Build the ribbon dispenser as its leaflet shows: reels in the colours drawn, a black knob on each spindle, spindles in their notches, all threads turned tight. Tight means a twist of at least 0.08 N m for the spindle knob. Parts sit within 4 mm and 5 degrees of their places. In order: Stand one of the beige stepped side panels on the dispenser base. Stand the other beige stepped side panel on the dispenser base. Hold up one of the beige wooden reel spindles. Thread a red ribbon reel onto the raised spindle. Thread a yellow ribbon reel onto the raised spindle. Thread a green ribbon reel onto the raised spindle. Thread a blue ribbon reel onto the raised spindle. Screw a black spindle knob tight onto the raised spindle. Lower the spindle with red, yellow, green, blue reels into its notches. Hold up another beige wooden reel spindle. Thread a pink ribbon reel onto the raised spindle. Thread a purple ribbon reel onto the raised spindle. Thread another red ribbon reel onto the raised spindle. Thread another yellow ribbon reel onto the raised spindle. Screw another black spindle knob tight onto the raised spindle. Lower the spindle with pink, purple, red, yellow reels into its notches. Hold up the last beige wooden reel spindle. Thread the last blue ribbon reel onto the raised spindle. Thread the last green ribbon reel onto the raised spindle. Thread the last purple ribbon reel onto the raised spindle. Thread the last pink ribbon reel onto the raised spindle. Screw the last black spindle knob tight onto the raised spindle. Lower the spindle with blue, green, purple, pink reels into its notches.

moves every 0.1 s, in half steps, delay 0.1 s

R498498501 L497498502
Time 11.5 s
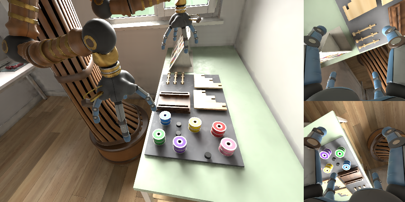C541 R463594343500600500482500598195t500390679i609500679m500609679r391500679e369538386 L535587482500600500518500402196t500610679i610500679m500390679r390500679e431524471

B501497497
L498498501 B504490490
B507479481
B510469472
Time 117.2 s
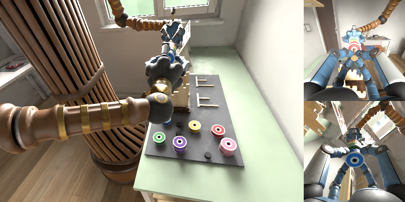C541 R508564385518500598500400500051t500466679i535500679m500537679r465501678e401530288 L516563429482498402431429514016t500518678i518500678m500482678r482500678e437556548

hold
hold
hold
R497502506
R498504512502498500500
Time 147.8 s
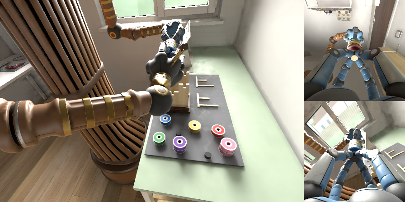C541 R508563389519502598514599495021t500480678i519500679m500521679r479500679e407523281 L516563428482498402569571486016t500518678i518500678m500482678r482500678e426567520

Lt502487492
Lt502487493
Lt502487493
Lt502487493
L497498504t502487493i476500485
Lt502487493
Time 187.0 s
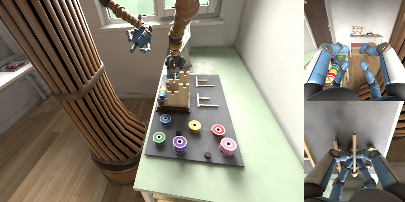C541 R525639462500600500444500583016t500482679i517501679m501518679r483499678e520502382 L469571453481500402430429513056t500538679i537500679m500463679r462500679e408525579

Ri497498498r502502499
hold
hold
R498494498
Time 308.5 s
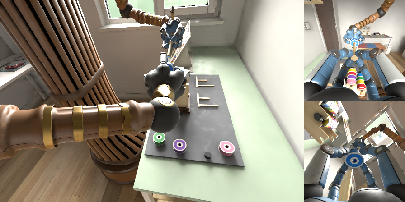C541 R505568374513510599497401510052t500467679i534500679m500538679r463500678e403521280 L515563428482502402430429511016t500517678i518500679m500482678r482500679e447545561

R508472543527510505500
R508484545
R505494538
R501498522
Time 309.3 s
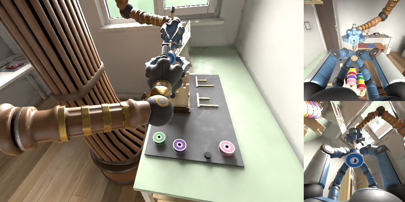C541 R507564384518498598499400498052t500467679i534500679m500538679r463500678e402528286 L515563428482502402430429511016t500517678i518500679m500482678r482500679e447545561

R493504509
R500500514
R502500516
R502498516e512500498
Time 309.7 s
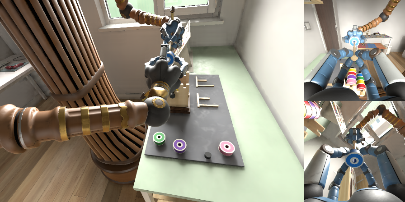C541 R507565386519496598499400497052t500467679i534501679m500538679r462500678e401530288 L515563428483502402430429511016t500517678i518500679m500482678r482500679e447545561

R500498516
R500498518
R501498522
R501498526
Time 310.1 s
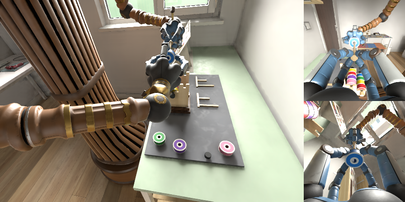C541 R508565390519496598499400497052t500467679i534501679m500538679r462500678e402531288 L515563428482502402430429511016t500517678i518500679m500482678r482500679e447545561

R502498528
R502498528
R500498518e512502498
hold
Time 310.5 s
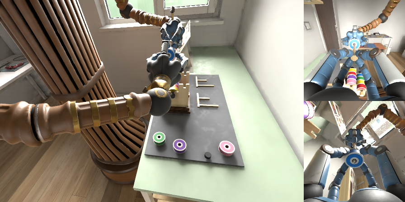C541 R509565396519496598499400496052t500467679i534501679m500538679r462500678e404532289 L515563428483502402430429511016t500517678i518500679m500482678r482500679e447545561

R498498498
hold
Rt500509496i487500494m500485494r513501495 Li476500485m499522487r523502486
Rt500503499i495500499m500495499r505500499
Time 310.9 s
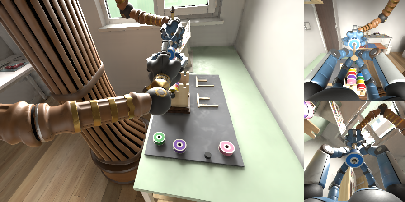C541 R509565395519497598499400497052t500467679i534501679m500538679r462500678e404532289 L515563428482502402430429511016t500517678i518500679m500482678r482500679e447545562

Rt500499500i501500500m500501500r499500500
Rt500499500i501500500m500501500r499500500
Rt500498500i502500500m500502500r498500500
Rt500498500i502500500m500502500r498500500
Rt500493500i507500500m500505500r494500500
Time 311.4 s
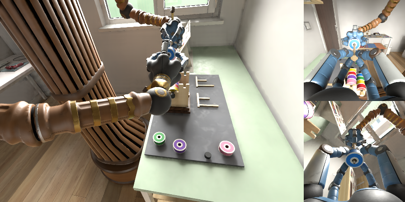C541 R509565395519497598499400497057t500464679i537500679m500541679r460500679e404532289 L515563428483502402430429511016t500517678i518500679m500482678r482500679e447545562

Rt500488500i512500500m500510500r489500500
Rt500487500i513500500m500512500r487500500
Rt500491500m500507500r492500500
Rr498500500
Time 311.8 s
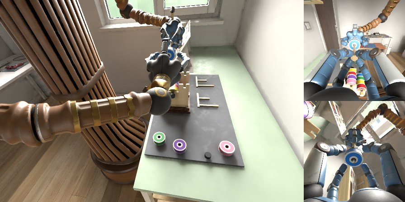C541 R509565395519497598499400497080t500451679i548500679m500551679r449500679e404532289 L515563428483502402430429511016t500517678i518500679m500482678r482500679e447545562

hold
R497500496r501500500
R495500476
R490500453
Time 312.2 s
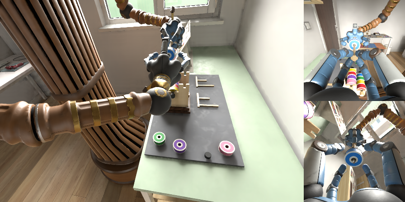C541 R508565394519497598499400497084t500449679i551500679m500552679r448500679e403532289 L515563428483502402430429511016t500517678i518500679m500482678r482500679e447545562

R483506432494498501500e485470480
R480514424486496500500e494456467
R484528436474494499500e508442455
R486538455462492499500 Li476502485m501522487r523501486
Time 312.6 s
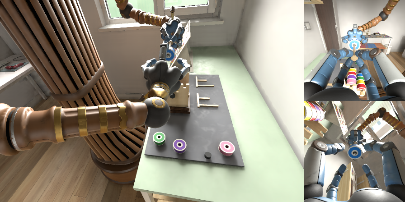C541 R505568379518504598499400504084t500449679i551500679m500552679r448500679e401522282 L515563428483502402430429511016t500517678i518500679m500482678r482500679e447545561

R485542466455490498500
R486544470453490498500e537416447
R484542470453490498500
R484542470453490498500
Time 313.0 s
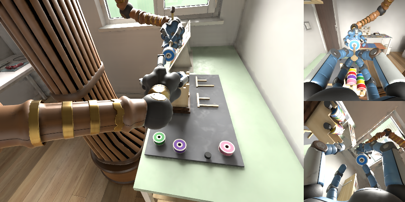C541 R502579371511536593497407537084t500449679i551500679m500552679r448500679e408505271 L515563428483502402430429511016t500517678i518500679m500482678r482500679e447545561

R484544470454490500500
R486544470454490500500e578400464
R486542470451490498500
R484542472451490498500e590406482
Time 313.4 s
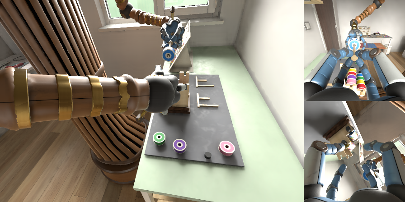C541 R499590363505566575492425566084t500449679i551500679m500552679r448500679e423485263 L515563428483502402430429511016t500517678i518500679m500482678r482500679e447545561

R484542472453490498500e586428495
R484544472453490498500e597434503
R484542474456490500500e600446511
R485540476458490499500e573484515
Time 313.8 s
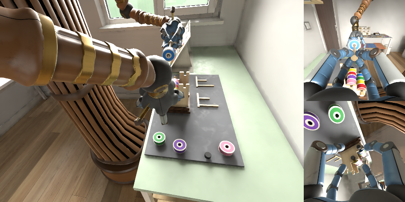C541 R496601356501587549485452586084t500449679i551500679m500552679r448500679e443471264 L515563428482502402430429511016t500517678i518500679m500482678r482500679e447545562

R486544474455490498500e530534512
R484548472453492498500e524558517
R486558472453492498500e537564523
R486570474455492498500
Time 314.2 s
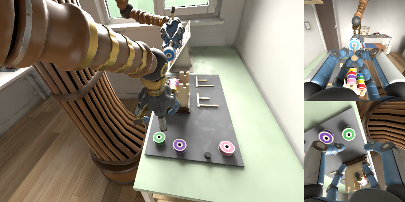C541 R493612348500598518478482596084t500449679i551500679m500552679r448500679e450480267 L515563428482502402430429511016t500517678i518500679m500482678r482500679e447545562

R492574483469494498500e512588529
R495568495486498500500e482586520
R494542499494500501500e486554514
R494516499
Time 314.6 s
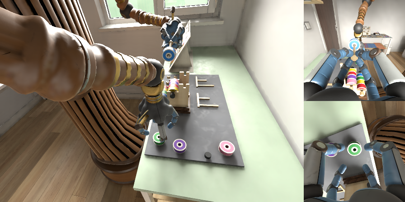C541 R492627345500600501475499597084t500449679i551500679m500552679r448500679e449495272 L515563428482502402430429511016t500517678i518500679m500482678r482500679e447545562

hold
R498498502
hold
hold
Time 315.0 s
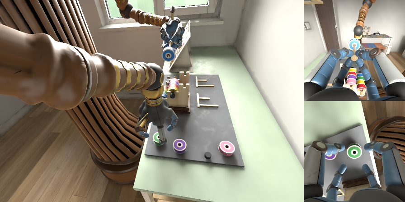C541 R491628345500600500475500597084t500449679i551500679m500552679r448500679e449496272 L515563428483502402430429511016t500517678i518500679m500482678r482500679e447545562

R498500502
hold
hold
R498520502t500502499i497500499m500497499r501500500
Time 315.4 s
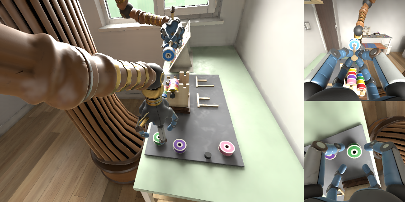C541 R492628345500600500475500597084t500449679i551500679m500552679r448500679e449496272 L515563428483502402430429511016t500517678i518500679m500482678r482500679e447545562

R498542502t500506499i494500499m500494499r505500500
R498546502t500505500m500494500
R498538502t500504500i495500500r505500500
R498530502t500504500i496500500m500496500r505500500
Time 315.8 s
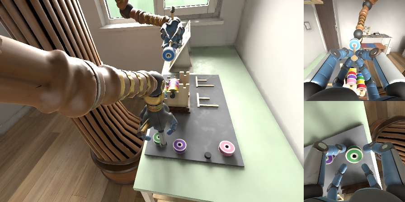C541 R492637345500600500475500597073t500454679i546500679m500547679r453500679e450502275 L515563428483502402430429511016t500517678i518500679m500482678r482500679e447545562

R500522500t500504500i496500500m500495500r505500500
R498510502t500504500i495500500m500495500r505500500
Rt500504500i496500500m500495500r505500500 Li476500485m499521487
R498498500t500504500i496500500m500495500r505500500
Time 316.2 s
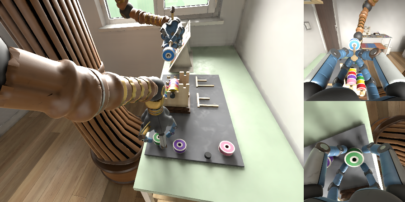C541 R492640345500600500475500597063t500459679i541500679m500541679r459500679e450504276 L515563428483502402430429511016t500517678i518500679m500482678r482500679e447545562

Rt500504500i495500500m500495500r505500500
Rt500504500m500495500r505500500
Rt500504500i495500500m500495500r505500500
Rt500499500i499500500m500499500r501500500
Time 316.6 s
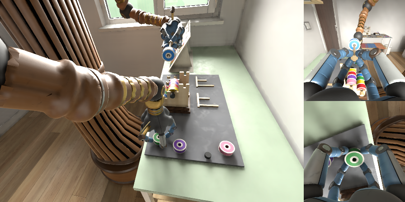C541 R492640345500600500475500597054t500463679i537500679m500537680r463500679e450504276 L515563428483502402430429511016t500517678i518500679m500482678r482500679e447545562

R498496500t500504498i493500497m500493497r507500497
R498474500t500509496i486500494m500486494r513500494
R498446502t500512495i482500492m500482492r518500492
R501422506506502499500
R503410508516504500500
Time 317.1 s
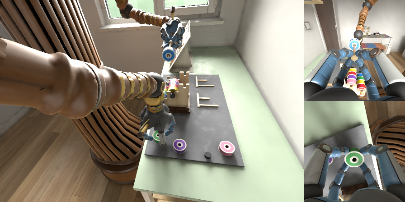C541 R492632345500600501475499597051t500464678i535500678m500535678r464500678e449497272 L515563428482502402430429511016t500517678i518500679m500482678r482500679e447545561

R506412515531506502500m500484493
R511420523543508502500e458436469
R513430524549510502500e430468475
R513436524551510501500e421490482
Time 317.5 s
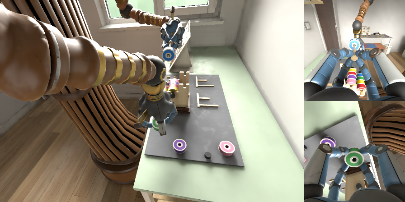C541 R494614350500597524480476595051t500464678i535500678m500535678r465500678e438485265 L515563428483502402430429511016t500517678i518500679m500482678r482500679e447545562

R513440524551510501500e430500489
R516442526551510501500e433516497
R516444528551510501500
R516444528551512501500
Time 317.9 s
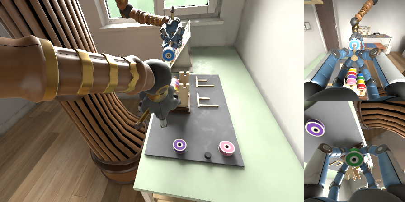C541 R497600356501582557488443581051t500464678i535500678m500535678r465500678e423488264 L515563428483502402430429511016t500517678i518500679m500482678r482500679e447545561

R514442528551512501500
R512442529550510499500e433580531
R514444528550510499500e452572533
R514444530551510501500e461574537 Lt500484490i476501485m501521487
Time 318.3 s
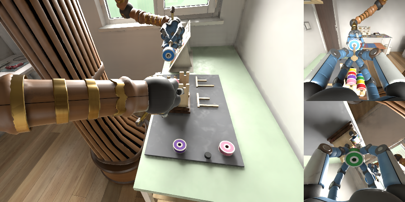C541 R500587363506556583494418556051t500464678i535500678m500535678r465500678e408503270 L515563428482502402430429511016t500517678i518500679m500482678r482500679e447545562

R514444530551510501500e462580545
R512446533551512501500e466584551
R513444535551512501500e471582554
R513446539549510502500e479580557
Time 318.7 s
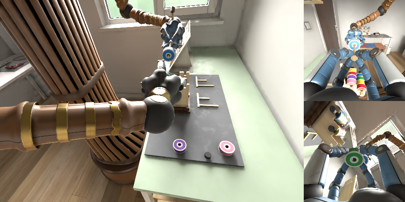C541 R503574370513523597499403523051t500464678i535500678m500535678r465500678e400519280 L515563428482502402430429511016t500517678i518500679m500482678r482500679e447545562

R514458547540508501500e493566551
R513470555528506500500e501552540
R511484553514502500500e508536527
R507494541e510520515
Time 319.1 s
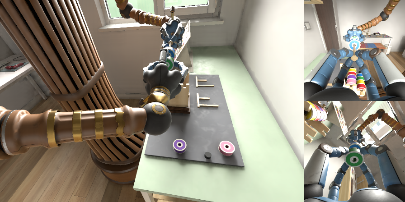C541 R506565381518498598500400498051t500464678i535500678m500535678r465500678e399530288 L515563428483502402430429511016t500517678i518500679m500482678r482500679e447545561

R501498524e507508505
Re502502502
hold
hold
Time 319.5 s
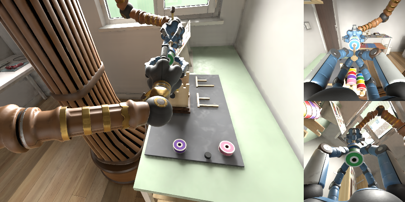C541 R507564385518497598500400497051t500464678i535500678m500535678r465500678e400531289 L515563428482502402430429511016t500517678i518500679m500482678r482500679e447545561

R501500504502500500500
R501502508
R502500514
R500498516
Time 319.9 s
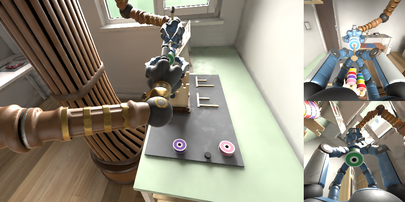C541 R508565386518496598500400496051t500464678i535500678m500535678r465500678e401532290 L515563428483502402430429511016t500517678i518500679m500482678r482500679e447545561

R500498518
R500498518
R501498522e508504501
R501498524e510506503
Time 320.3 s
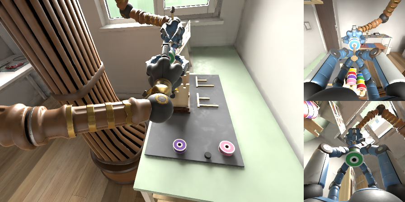C541 R508564389518496598500400496051t500464678i535500678m500535678r465500678e402533291 L515563428482502402430429511016t500517678i518500679m500482678r482500679e447545561

R503498526e511508505
R503498526e511508505
R500498518e506504503
Re502500502
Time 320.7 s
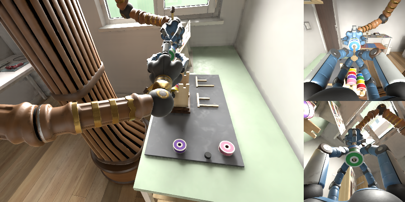C541 R509564395518496598500400496051t500464678i535500678m500535678r465500678e404535291 L515563428483502402430429511016t500517678i518500679m500482678r482500679e447545562

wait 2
Rt500508497i487500495m500488495r513499495
Rt500503499i496500499m500496499r504500499
Rt500499500i501500500m500501500r499500500
Rt500499500i501500500m500501500r499500500
Rt500498500i502500500m500502500r498500500
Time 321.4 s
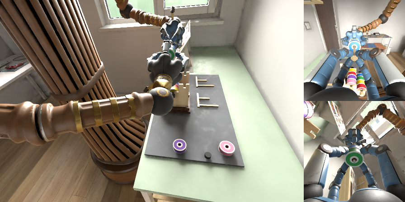C541 R509564395518496598500400496056t500462679i538500679m500537679r462499679e404535291 L515563428483502402430429511016t500517678i518500679m500482678r482500679e447545561

Rt500498500i502500500m500502500r498500500 Lm500521488
Rt500494500i506500500m500507500r494500500
Rt500489500i511500500m500512500r488500500
Rt500489500i512500500m500513500r488500500
hold
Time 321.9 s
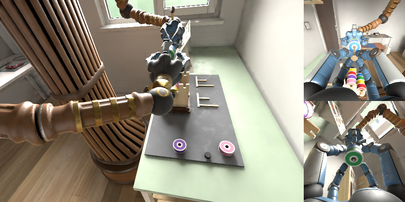C541 R509564395518496598500400496076t500451679i547500679m500547679r453499679e404535291 L515563428483502402430429511016t500517678i518500679m500482678r482500679e447545561

hold
hold
R497498496
R493500477
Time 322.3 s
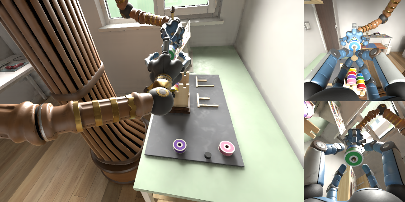C541 R509564395518496598500400496084t500448679i551500679m500552679r449499679e404534291 L515563428483502402430429511016t500517678i518500679m500482678r482500679e447545561

R490502453e487486490
R487508431496500499500e489474477
R488516421486498498500
R495528430472494500500
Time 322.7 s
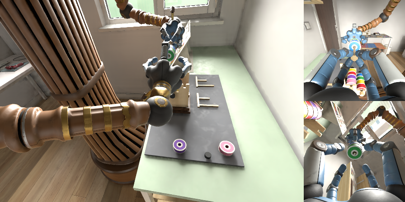C541 R507567381518501598499400501084t500448679i551500679m500552679r449499679e400529287 L515563428483502402430429511016t500517678i518500679m500482678r482500679e447545562

R503538445462490499500
R508542455455490498500e547428443
R509544459453490498500e551420445
R505542459453490498500e552420451
